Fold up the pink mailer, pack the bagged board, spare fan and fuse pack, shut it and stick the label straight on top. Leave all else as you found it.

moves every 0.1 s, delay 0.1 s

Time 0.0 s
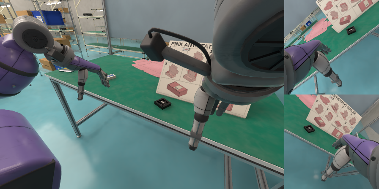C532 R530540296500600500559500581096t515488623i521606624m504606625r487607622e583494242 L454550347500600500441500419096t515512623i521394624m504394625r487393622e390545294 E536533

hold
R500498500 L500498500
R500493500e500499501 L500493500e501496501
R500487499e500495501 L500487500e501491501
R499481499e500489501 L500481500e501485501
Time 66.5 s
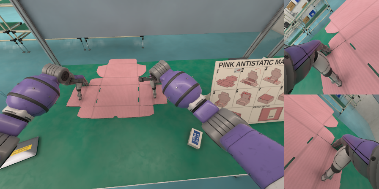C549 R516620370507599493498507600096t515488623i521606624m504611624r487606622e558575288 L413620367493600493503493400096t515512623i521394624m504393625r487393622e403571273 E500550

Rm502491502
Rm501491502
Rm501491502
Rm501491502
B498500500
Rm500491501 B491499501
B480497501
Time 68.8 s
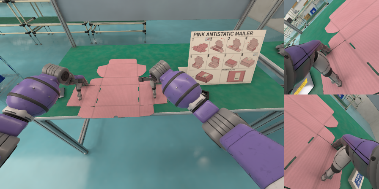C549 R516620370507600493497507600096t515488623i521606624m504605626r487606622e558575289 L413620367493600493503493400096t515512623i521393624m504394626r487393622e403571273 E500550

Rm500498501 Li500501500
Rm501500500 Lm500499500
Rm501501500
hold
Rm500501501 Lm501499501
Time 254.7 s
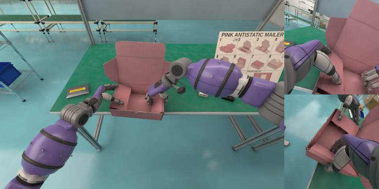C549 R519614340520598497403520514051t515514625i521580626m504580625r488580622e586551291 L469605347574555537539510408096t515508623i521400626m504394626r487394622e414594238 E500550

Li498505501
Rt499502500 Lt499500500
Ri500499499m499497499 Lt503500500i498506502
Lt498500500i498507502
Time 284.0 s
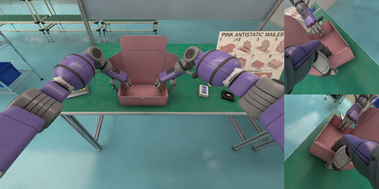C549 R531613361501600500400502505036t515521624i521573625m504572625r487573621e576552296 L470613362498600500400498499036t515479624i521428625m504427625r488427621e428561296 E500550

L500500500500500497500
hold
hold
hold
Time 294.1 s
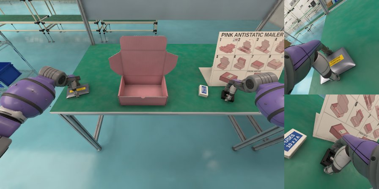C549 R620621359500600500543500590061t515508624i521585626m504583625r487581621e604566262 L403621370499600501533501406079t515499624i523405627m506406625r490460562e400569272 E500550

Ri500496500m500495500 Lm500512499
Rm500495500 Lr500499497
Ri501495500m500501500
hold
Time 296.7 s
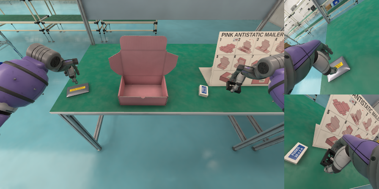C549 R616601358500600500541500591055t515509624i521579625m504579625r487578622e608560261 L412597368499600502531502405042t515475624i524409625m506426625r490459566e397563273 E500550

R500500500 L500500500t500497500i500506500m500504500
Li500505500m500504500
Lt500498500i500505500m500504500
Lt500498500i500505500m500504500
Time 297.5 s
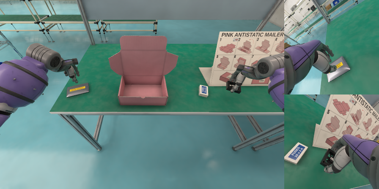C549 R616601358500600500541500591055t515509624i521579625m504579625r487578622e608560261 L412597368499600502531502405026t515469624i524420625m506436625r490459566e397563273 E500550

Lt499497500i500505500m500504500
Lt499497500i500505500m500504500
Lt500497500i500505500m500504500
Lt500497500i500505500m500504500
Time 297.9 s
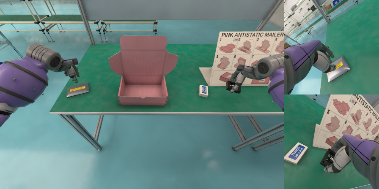C549 R616601358500600500541500591055t515509624i521579625m504579625r487578622e608560261 L412597368499600502531502405017t515466624i524426625m506441625r490459566e397563273 E500550

Lt500496500i500505500m500505500
Li500505500m500505500
Lt500496500i500505500m500505500
Lt500496500i500505500
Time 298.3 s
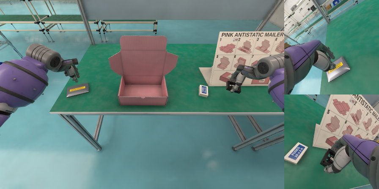C549 R616601358500600500541500591055t515509624i521579625m504579625r487578622e608560261 L412597368499600502531502405007t515462624i524433625m506447625r490459566e397563273 E500550

Lt500496500i500505500m500502500
Lt500498500i500507500m500499500
L494506502500499500500t500509500i500502500m500489500
L485515505t500515500i500494500m500484500
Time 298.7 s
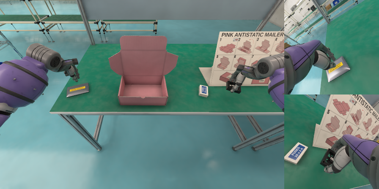C549 R616601358500600500541500591055t515509624i521579625m504579625r487578622e608560261 L412598368499600502531502405000t515459625i524440626m506448625r490459566e397563273 E500550

L479522508500498500500t500520500i500487500m500481500
L477523509500497499500t500519500i500483500m500482500
L482518506t500519500i500483500m500482500
Rt500522497i500487498r500497499 L491508503t500518500i500483500m500482500
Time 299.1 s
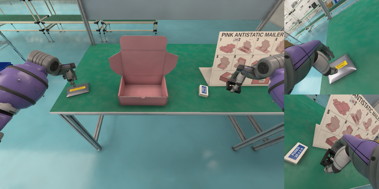C549 R616601358500600500541500591055t515509624i521579625m504579625r487578622e608560261 L403606371500600501534501406041t515481625i524425626m506425625r490459566e398564273 E500550

Lt500518500i500483500m500483500
L500500500t500518500i500482500m500483500
Lt500517498i500483499m500483500
hold
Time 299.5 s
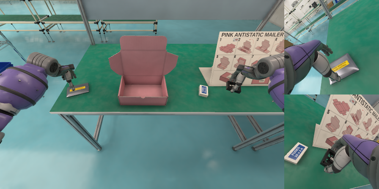C549 R616601358500600500541500591055t515509624i521579625m504579625r487578621e608560261 L402607371500600501534501406088t515505625i524400626m506402626r490459566e398565273 E500550

hold
hold
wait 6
L500502500
L500506500
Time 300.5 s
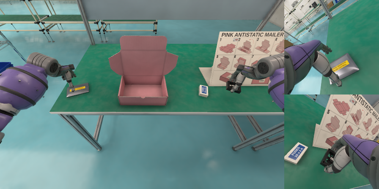C549 R616601358500600500541500591055t515509624i521579625m504579625r487578621e608560261 L402607371500600501534501406096t515512623i524395625m506393626r490459566e398565273 E500550

L500510500
L500511500
L500510500
L501510500
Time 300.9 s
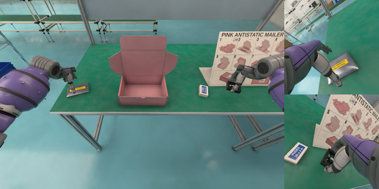C549 R616601358500600500541500591055t515509624i521579625m504579625r487578621e608560261 L402611371500600501534501406096t515512623i524395625m506393626r490459566e399566273 E500550

L501513500
L500518500
L499521500
L500520500
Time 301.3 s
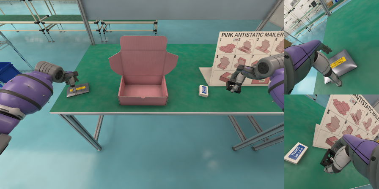C549 R616601358500600500541500591055t515509624i521579625m504579625r487578621e608560261 L402617371500600501534501406096t515512623i524395625m506393626r490459566e400567273 E500550

L500516500
hold
L500504499
hold
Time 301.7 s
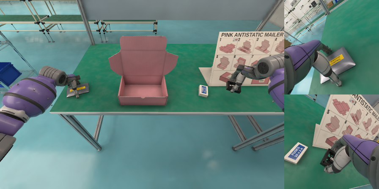C549 R615601358500600500541500591055t515509624i521579625m504579625r487578621e608560261 L402621372500600502534502406096t515512623i524395625m506393625r490459566e402569273 E500550

Li500501500m500501500
L500503500498500503500t500496501i500505501m500505500
L501502500497500507500
L501502500496499507500m500506500
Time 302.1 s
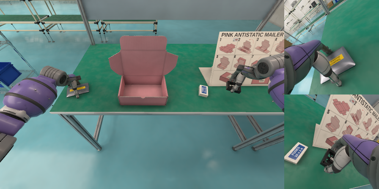C549 R616601358500600500541500591055t515509624i521579625m504579625r487578621e608560261 L402621372497600502534503406096t515512623i523401626m506395625r490459566e402569273 E500550

Lt500491501i500499499m500506500
L500502499499500501500i500499499m500506500
Lt500493501i500496499m500506501
L499503499t500492500i500493498m500506500
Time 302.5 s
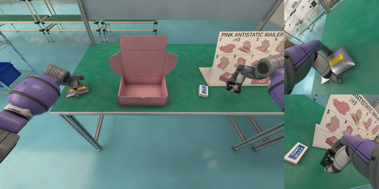C549 R615601358500600500541500591055t515509624i521579625m504579625r487578621e608560261 L402621372492600499534502406089t515506624i523403627m506403625r490459566e403569275 E500550

Lt500492501m500505500
Lm500505500
Lt500492501m500501500
Lt500494501i500501500m500501500
Lt500490501i500503501m500503500r500500498
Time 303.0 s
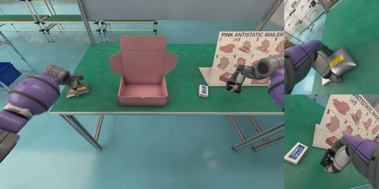C549 R615601358500600500541500591055t515509624i521579625m504579625r487578621e608560261 L402621372492600499534502406087t515504624i523396625m506407625r490459566e403569275 E500550

Lt501485501i500504501m500506500r500500497
Lt501484502m500507500
Li500503501r500500497
Lt501485501m500508500r500500497
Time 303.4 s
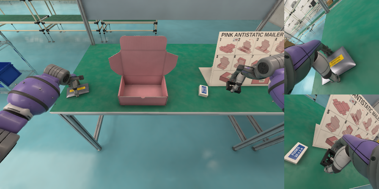C549 R615601358500600500541500591055t515509624i521579625m504579625r487578621e608560261 L402621372492600499534501406083t515502624i523400626m506408625r490459564e403569275 E500550

hold
L500501500r500499497
L500497500
L500494500
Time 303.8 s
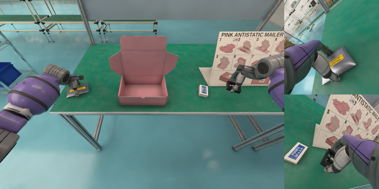C549 R615601358500600500541500591055t515509624i521579625m504579625r487578621e608560261 L402621371492600498534501406081t515501624i523402627m506407625r490459560e403569275 E500550

L499491500t500489501i500501500m500510499r500499497
L499491500t499493500
L500489500
L500489500t499491500i500501500m500509499
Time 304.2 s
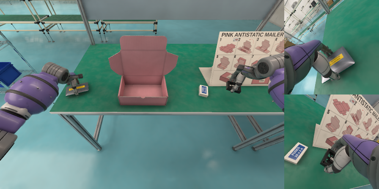C549 R616601358500600500541500591055t515509624i521579625m504579625r487578621e608560261 L402618371492600499534502406076t516497625i523403627m506408625r490458557e402568274 E500550

L500489500
L500492500
hold
hold
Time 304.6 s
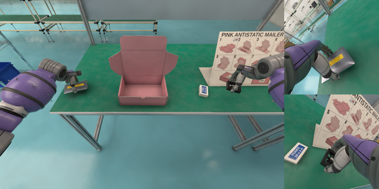C549 R616601358500600500541500591055t515509624i521579625m504579625r487578621e608560261 L402614371492600499534502406076t515497624i523404627m506408625r490457556e401567274 E500550

hold
L500504500
Rt499522497m501493498r499498500 L500508500
L500511500
L500511500
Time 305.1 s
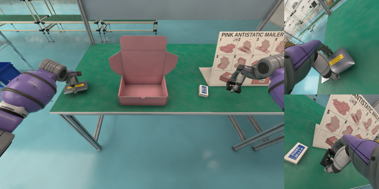C549 R616601358500600500541500591055t515509624i521579625m504579625r487578621e608560261 L402615371492600499534502406076t515497624i523404627m506408625r490457556e402568274 E500550

L500511500
L500510500
L500507500
Lt500490500i500502500m500510499r500499499
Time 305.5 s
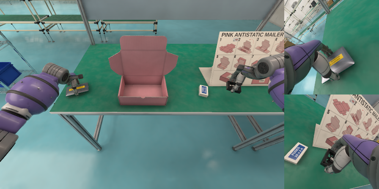C549 R616601358500600500541500591055t514509624i521579625m505579625r486578622e608560261 L402620371492600499534502406076t515497624i523404627m506408625r490457556e403569274 E500550

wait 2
L500502499499500500500t500495500i500501500m500505500
Lt500499500i500499500m500499500r500501501
Lt500501500
Rt501522498i500488499m500494499 Lt500502500i500498500m500498500
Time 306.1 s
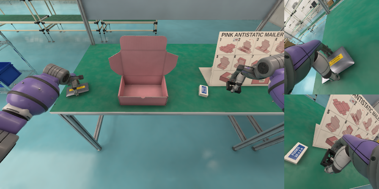C549 R616601358500600500541500591055t514509624i521579625m505579625r486578622e608560261 L402620372491600500534503406078t515498624i523403626m506408625r490457556e403569274 E500550

L500501500t500502500i500498500m500497500
Lt500503500i500497499m500497500
Lt500510500i500496499m500489500r500501503
Li500495499m500489500r500501505
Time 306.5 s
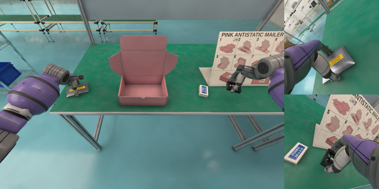C549 R616601358500600500541500591055t514509624i521579626m505579625r486579622e608560261 L402620371491600499534502406084t515501624i523400626m506404625r490458557e403569274 E500550

Li500496499m500493500r500501505
Lm500499500r500501505
L500500500501499498500t500501499i500498499r500501505
Rt502522497r501497500 L499500500502499496500t500501500i500499500
